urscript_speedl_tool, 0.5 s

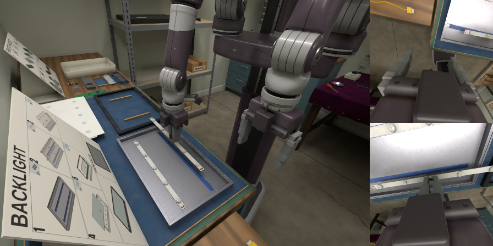R -15 422 521, 4 100 6, -60 -3 80, 12. L 196 294 326, 1 100 -1, -59 2 81, 94. Base. Camera 1306, 3 57 82, 100 -5 0

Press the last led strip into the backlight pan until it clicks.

speedl(in_tool([0.005, -0.096, 0.011, 0.00, 0.00, 0.00]), a=5) # right
rq_move(235) # right
speedl(in_tool([0.000, -0.001, 0.000, 0.00, 0.00, 0.00]), a=5) # left
rq_move(0) # left
set_base([0.000, 0.000, 0.000])
